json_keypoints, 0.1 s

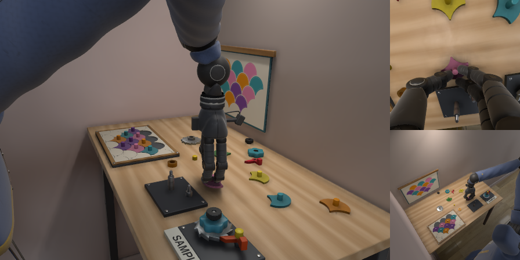R 627 -288 40, 0 0 -100, -33 -95 0, 6, tips 0 -15 176, 15 14 178, -15 12 177. Base. Camera 224 -878 395, 49 81 -32, 86 -51 2
{"arm": {"points": [627.3, -288.6, 159.7, 631.5, -276.2, 39.7, 623.0, -300.7, 39.7], "thumb": [0.0, -15.3, 175.8], "index": [15.2, 14.4, 177.8], "middle": [-15.2, 11.8, 177.0]}, "base": [0.0, 0.0, 0.000]}

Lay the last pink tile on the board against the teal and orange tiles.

{"arm": {"points": [627.6, -277.2, 187.5, 633.3, -267.0, 67.5, 622.0, -287.0, 67.5], "thumb": [0.0, -13.5, 175.2], "index": [15.2, 11.9, 177.0], "middle": [-15.2, 12.4, 177.0]}}
